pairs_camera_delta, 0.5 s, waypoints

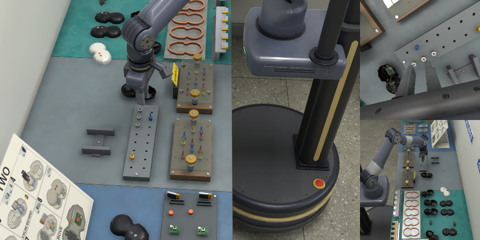R -106 -64 1400, -1 68 73, -29 70 -65, 20. Base. Camera 1902, 0 -67 -74

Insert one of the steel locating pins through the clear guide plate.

position x=-20 y=+5 z=+48 rotation rx=+0.5 ry=-8.2 rz=-9.2 | base forward=+0 left=+0 turn_left=+0.0
